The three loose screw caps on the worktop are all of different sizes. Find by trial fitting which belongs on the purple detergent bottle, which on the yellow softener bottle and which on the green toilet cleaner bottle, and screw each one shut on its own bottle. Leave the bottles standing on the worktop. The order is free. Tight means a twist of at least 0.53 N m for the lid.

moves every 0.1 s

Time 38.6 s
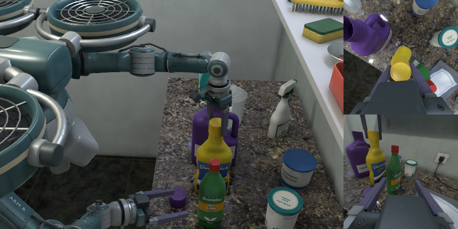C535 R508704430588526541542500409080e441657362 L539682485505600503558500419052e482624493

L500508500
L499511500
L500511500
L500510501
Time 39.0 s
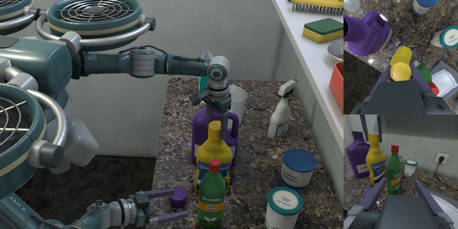C535 R508704430588526541542500409080e441657362 L539685485505600503558500419052e481626493

L500509500
L500506499
L500504500500501500500
L501503500500508500500
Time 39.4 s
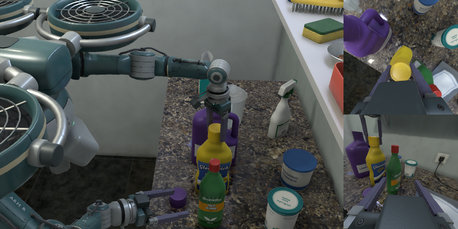C535 R509704430588525541542500409080e441657362 L539688485504600503558500418052e481627493

L500503500500516500500
L500503499500527500500
L500503500500536500500
L500503500500540500500
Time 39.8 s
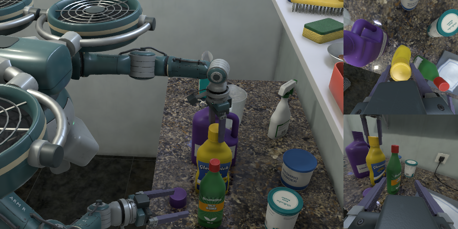C535 R509704430588525541542500409080e441657362 L539688485505600502530500405052e481627493

L500503500500542500500
L500503499500542500500
L500503499500541500500
L499503499500534500500
